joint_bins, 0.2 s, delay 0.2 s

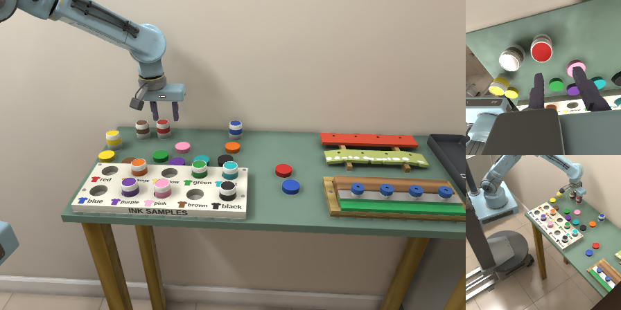R joints 39 36 1 88 -15 62 -68, 508 -346 81, 6 1 -100, 20 -98 0, 43. Torso joints 455. Base. Camera -274 -748 535, 80 20 -56, 24 -97 0

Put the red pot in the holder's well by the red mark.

126 129 128 128 129 126 130 151 128 128 128 128
